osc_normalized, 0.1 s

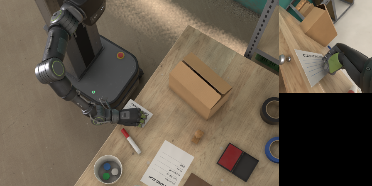R 523 -257 9, 45 31 -84, 69 48 55, 0, tips 23 46 76, 21 53 110, 6 50 70, -12 46 64, -27 44 58. Camera 902 -708 2008, -21 25 -94, 83 56 -4

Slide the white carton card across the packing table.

[0.000, 0.000, 0.000, 0.000, 0.000, 0.000, 1.00, 0.000, 0.000, 0.000, 0.000, 0.000, 0.000, 0.000, 0.000, 0.000, 0.000, 0.000, 0.000, 0.000, 0.000, 0.000]
